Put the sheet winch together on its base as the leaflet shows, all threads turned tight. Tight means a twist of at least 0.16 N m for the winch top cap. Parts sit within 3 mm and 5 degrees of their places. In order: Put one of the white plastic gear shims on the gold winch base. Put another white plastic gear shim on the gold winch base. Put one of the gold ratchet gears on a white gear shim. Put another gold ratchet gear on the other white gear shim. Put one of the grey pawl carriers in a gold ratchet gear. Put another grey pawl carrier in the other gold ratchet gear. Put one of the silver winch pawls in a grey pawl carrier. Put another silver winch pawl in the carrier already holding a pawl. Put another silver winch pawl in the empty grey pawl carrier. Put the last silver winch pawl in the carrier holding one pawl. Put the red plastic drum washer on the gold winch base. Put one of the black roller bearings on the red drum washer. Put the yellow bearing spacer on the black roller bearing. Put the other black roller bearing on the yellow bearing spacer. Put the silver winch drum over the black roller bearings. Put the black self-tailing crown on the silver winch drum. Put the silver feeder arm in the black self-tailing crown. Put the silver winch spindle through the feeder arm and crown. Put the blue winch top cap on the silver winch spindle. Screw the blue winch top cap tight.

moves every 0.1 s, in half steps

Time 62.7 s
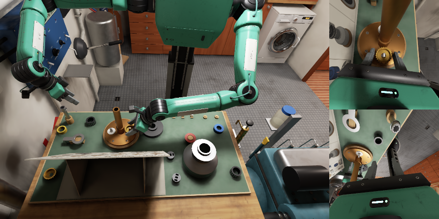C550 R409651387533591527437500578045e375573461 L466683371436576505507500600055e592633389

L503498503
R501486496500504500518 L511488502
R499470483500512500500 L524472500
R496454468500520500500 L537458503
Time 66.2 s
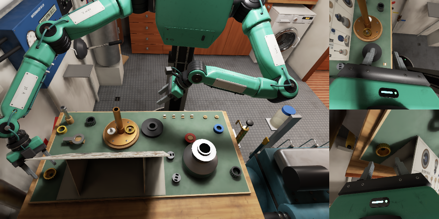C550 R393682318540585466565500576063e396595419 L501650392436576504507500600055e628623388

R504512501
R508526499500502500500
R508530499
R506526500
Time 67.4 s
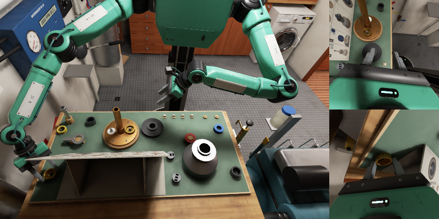C550 R394691317540585466566499575048e402602415 L501650392436576504507500600055e628623388

hold
R505492504
R505476504499500502492e493482499
R498458506e483468507
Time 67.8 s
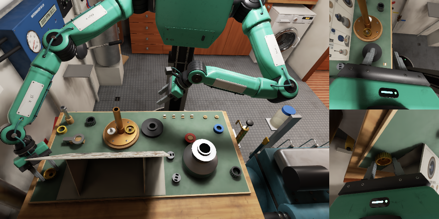C550 R394690317539585465566500575048e400600416 L501650392436576504507500600055e628623388

R478448526
R462448549
R478452571498494499500
R507462583500488497500
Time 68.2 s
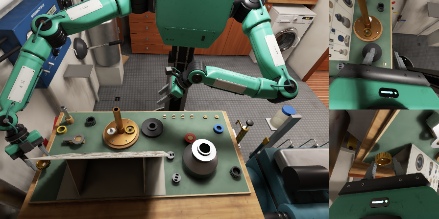C550 R389680326540585465565501576048e390591427 L501650392436576504507500600055e628623388

R542472582501484498500
R570480575500482500500
R580482573500482500500
R580482573501482498500e479478545
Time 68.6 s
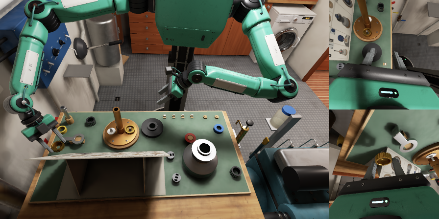C550 R401675343544585470555501583048e381584442 L501650392436576504507500600055e629623388

R579482574501480498500e484478537
R577484573500482500500
R579484574500482500500
R580484573501482498500
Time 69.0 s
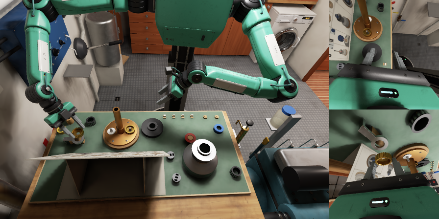C550 R418672359547585477543501590048e377579453 L501650392436576504507500600055e628623388

R582486567501482498500
R587492558500484500500
R593502536500488500500
R595510516501492498500e511504457
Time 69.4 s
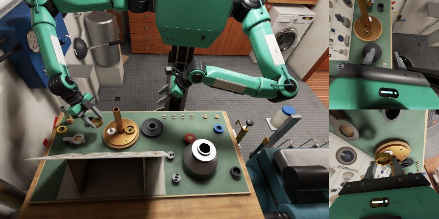C550 R436671371550585482533501594048e376579456 L501650393436576504507500600055e629623388

R574514501e514502451
R553510494500498500500
R527504497
hold
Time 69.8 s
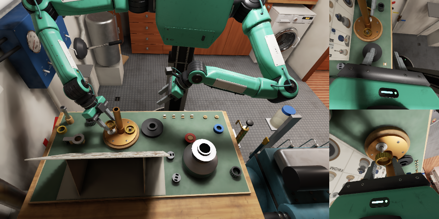C550 R448674370551585484531500595048e378579448 L501650392436576504507500600055e628623388

hold
hold
hold
hold
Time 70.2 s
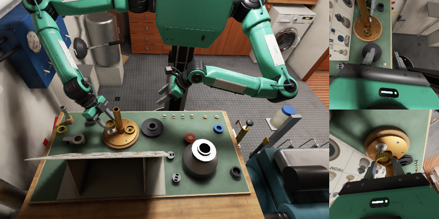C550 R448674370551585484531500595048e378579448 L501650393436576504507500600055e628623388

R503498500
hold
R502498501
hold
hold
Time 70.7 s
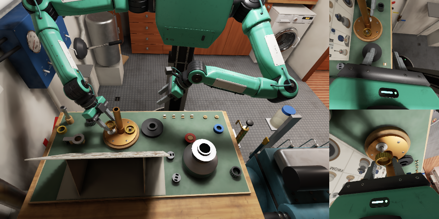C550 R448674370551585484531500595048e378579448 L501650392436576504507500600055e628623388

R502506501
R500516500
R500518500
R502512501
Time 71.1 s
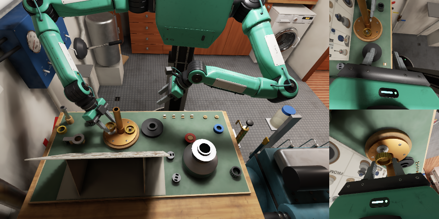C550 R448677369551585484531500595048e379581447 L501650392436576504507500600055e628623388

R503510503
R503512503
R503516503
R502516501
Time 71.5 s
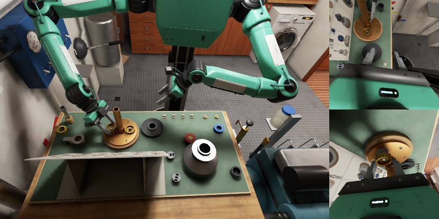C550 R448680369551585484531500595048e379582445 L501650392436576504507500600055e628623388

R502516501
R502514501
R502508504
hold
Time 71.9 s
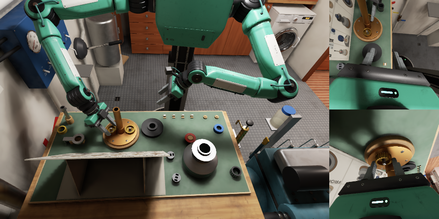C550 R448684369551585484531500595048e380583444 L501650392436576504507500600055e628623388

hold
R503502503502500501510
R503502503502500501508
hold
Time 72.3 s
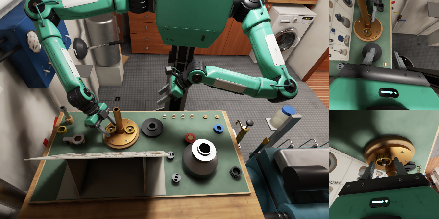C550 R448684369550585484531499595056e380584444 L501650392436576504507500600055e628623388

R500496503
R495486506 L504488495498502499495
R482472508 L509472481500504497500
R471458512499496502500 L514456462500506497500
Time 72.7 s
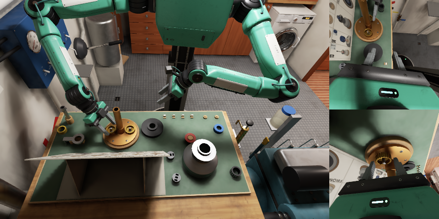C550 R447682370550585484531500595056e379582446 L501648391436577505508500600050e628621387

R463452518499488502500 L522442442500508497500
R460454521500478503500 L526446425500510497500
R460460524502468504500 L530458412498510496500
R462464522502464504492 L531476407498510496500
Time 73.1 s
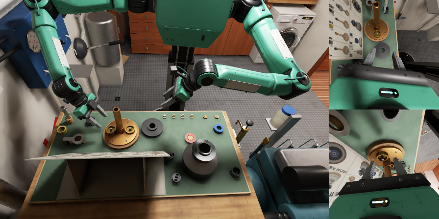C550 R438673374550586490519500598056e376579454 L506638377439579509514500599050e631611383

R462466522502464504500 L532488403498510496500
R462468522502464504500 L532498403498508496500
R459466523499462504500 L533498401498508496500
R459466523499464504500e499488502 L532500403498510496500
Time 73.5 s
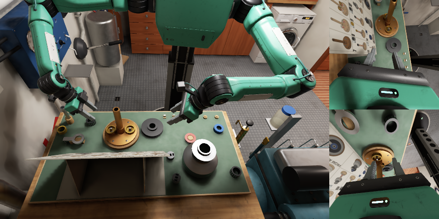C550 R428665379548587506487500599048e376578457 L513635352443581513522500597050e630606380

R460466524500464506500e499484502 L532502403498510496500
R460466524500462506500 L531516407498510496500
R459466523499462504500 L531534410498510496500
R459466520499464504500 L526556422498510496500
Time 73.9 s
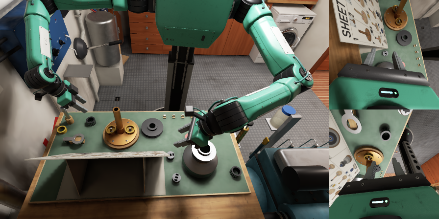C550 R418658384542589518460500592048e375575459 L520639330446582518530499595050e623604377

R460468521498464506500 L520576441497508495500
R466472521499470504500 L517590456497508495500
R476476516500478503500 L513596467497508497500
R485484508499486502500 L511602475497506497500
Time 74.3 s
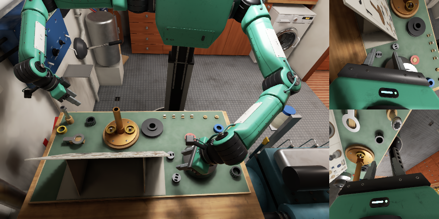C550 R410652387534590526440500580048e375574462 L523658319450584521537499593050e614608377

R496494505499494502500 L506604481
L502590489
L501564496498500499500
L503538500
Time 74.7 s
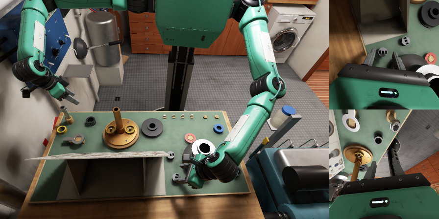C550 R409651387533591526438500579048e375574462 L524678315451585521539499592050e606615379

L503514503
hold
hold
hold
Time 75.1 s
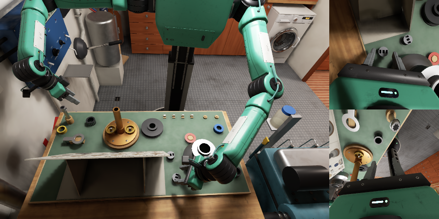C550 R409651387533591526438500579048e375574462 L524680315451585521538500592050e605615379

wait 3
R500498503
hold
hold
R503496503
L500500503
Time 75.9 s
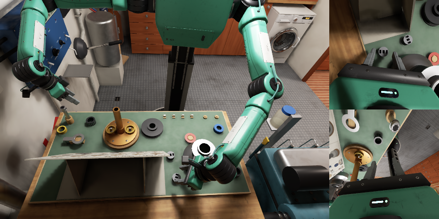C550 R409651388533591526438500579048e375574462 L524680315451585521538500592050e605615379

L496510507
L492524509
L491532508
L493530508
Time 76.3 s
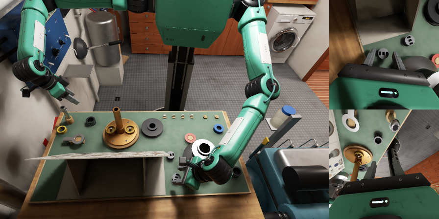C550 R409651388533591526438500579048e375574462 L522684316451585521538500592050e602617380

L498526506
L500520503
hold
L502500504
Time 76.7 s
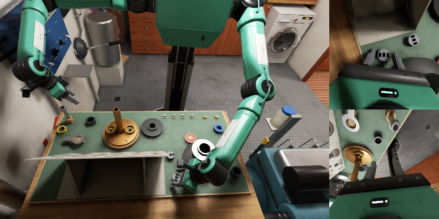C550 R409651388533591526438500579048e375574462 L521689317451585521538500592050e599619380

L503498503500500500478
hold
hold
hold
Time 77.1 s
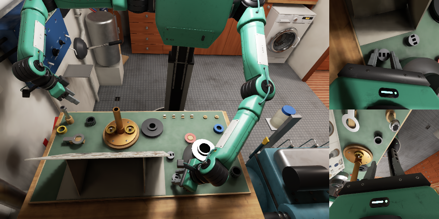C550 R409651388533591526438500579048e375574462 L521689317451585521538499592035e599619380

L502494504
L502478504499500502492
L507458501
L533450492
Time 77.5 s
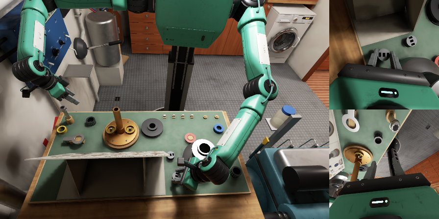C550 R409651387533591526438500579048e375574462 L522685317451585520538500592035e602618380

L559446488500500500500
L553438504500496500500
L529432528500494500500
L495434551502492501500
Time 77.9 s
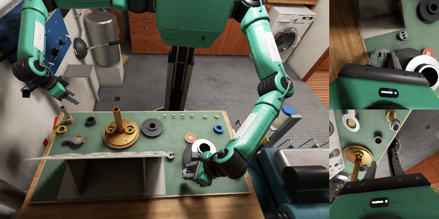C550 R409651387533591526438500579048e375574462 L531673317451585518536500593035e617614380

L467434565502490501500
L456436568500490500500
L456438568500490500500
L455444570502490501500
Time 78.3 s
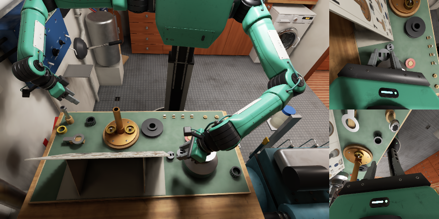C550 R409651388533591526438500579048e375574462 L522659332450585514528501596035e625611380

L451448574502490501500
L450458576500490500500
L444468579500490500500
L440482581502490501500
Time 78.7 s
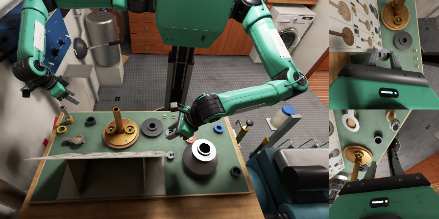C550 R409651388533591526438500579048e375574462 L510650348449585510520500598035e624609380

L440492581502490501500
L439496579502490501500
L438500576500490500500
L435510562500490500500
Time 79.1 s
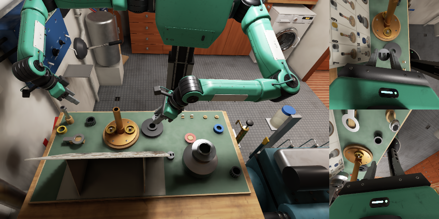C550 R409651388533591526438500579048e375574462 L496650365448585507512500599035e616611379

L431524543499492502500
L426544523
L428560509500498500500
L432566505
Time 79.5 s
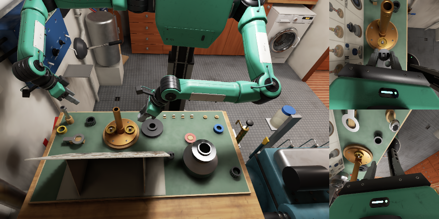C550 R409651388533591526438500579048e375574462 L479659371448585505508500600035e601617379

L438562504
L452548503
L466532502
L486514501
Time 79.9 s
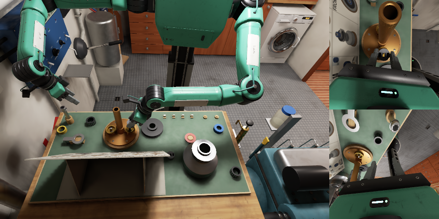C550 R409651388533591526438500579048e375574462 L468671371448585505508500600035e589622382

L499502502
hold
hold
hold
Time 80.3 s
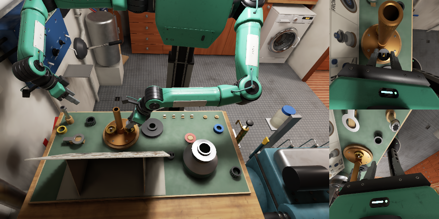C550 R409651388533591526438500579048e375574462 L467671371448585504508500600035e589622383

hold
L500506500
L497516497
L498516499
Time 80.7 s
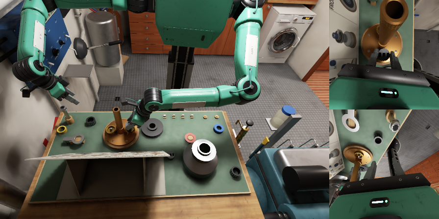C550 R409651388533591526438500579048e375574462 L466674370448585504508500600035e588623383

L500512500
L500510503
L503510503
L503512503
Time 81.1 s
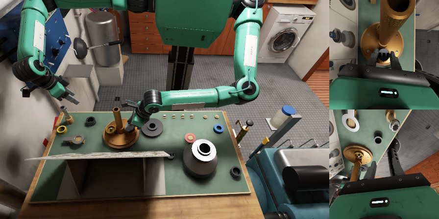C550 R409651388533591526438500579048e375574462 L467677371448585504508500600035e587624384

L503520503
L502518501
L502514501
L502508501
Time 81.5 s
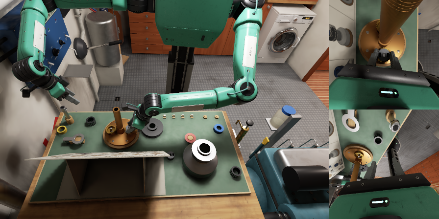C550 R409651388533591526438500579048e375574462 L466681370448585505508500600035e587626385

hold
hold
L502502501500500500510
L502502501500500500508
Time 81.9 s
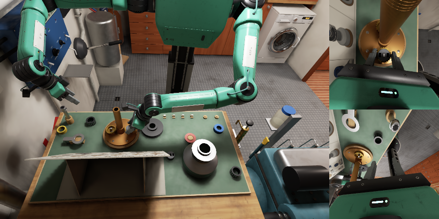C550 R409651388533591526438500579048e375574462 L466681370447585504508500600045e587626385

hold
hold
L505498504
L517484502
